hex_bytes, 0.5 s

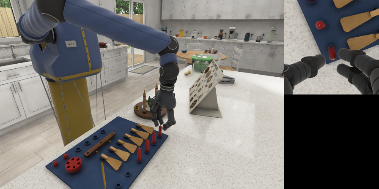R 96 444 636, -5 100 3, -53 -6 84, 20, tips 0 -22 176, 15 20 178, -15 21 178. Base. Camera 530, 0 42 91, 100 0 0

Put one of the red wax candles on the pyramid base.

8017FF874800800800ECF80080B7FD8007FC7FD8007F97FD800800800
